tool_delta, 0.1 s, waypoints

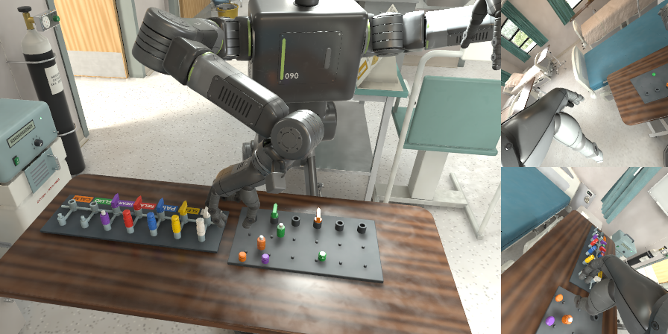R -30 513 556, 0 100 1, -98 -1 21, 32, tips 15 24 125, 23 70 125, 6 70 125, -10 40 66, -22 39 59. L 442 251 741, 0 100 0, -9 0 100, 96, tips 15 12 123, 21 -106 124, 4 -106 125, -13 -107 122, -28 -104 102. Base. Camera 1476, 0 57 82, 100 0 0

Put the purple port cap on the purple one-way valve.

R511437521500501501501t500500500i500500500m500500501r500500500l500500499 L500500500500500500500 B500500500
